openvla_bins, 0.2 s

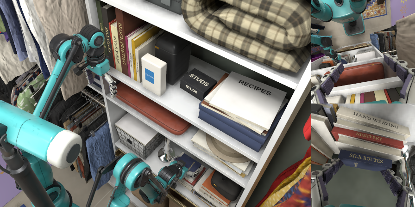R 171 317 1525, 47 -2 88, -79 -46 41, 109. L -215 -56 1180, 0 67 74, -78 -47 42, 116. Camera 1450, 0 -67 -74

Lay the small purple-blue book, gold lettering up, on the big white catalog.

126 122 118 128 128 128 226 128 128 128 128 128 128 255
